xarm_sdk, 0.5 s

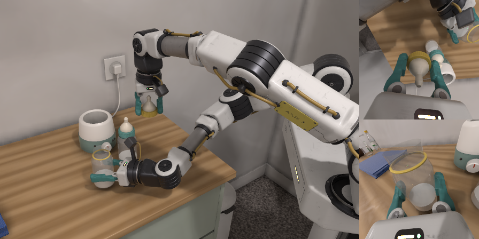R 662 46 934, 98 -8 -16, -8 -100 0, 60. L 554 -76 1074, 0 0 -100, 93 36 0, 45. Camera 367 695 1531, 11 -84 -53, -99 -15 4
right.set_servo_cartesian([661.9, 46.1, 934.2, -178.4, -80.8, -6.3])
right.set_gripper_position(706)
left.set_servo_cartesian([553.7, -75.8, 1074.3, -179.8, -0.1, 111.3])
left.set_gripper_position(536)

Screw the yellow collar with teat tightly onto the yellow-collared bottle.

right.set_servo_cartesian([614.6, 57.5, 926.4, -179.4, -81.0, -5.7])
right.set_gripper_position(591)
left.set_servo_cartesian([606.4, 18.4, 1064.1, -179.9, -0.1, 111.4])
left.set_gripper_position(421)
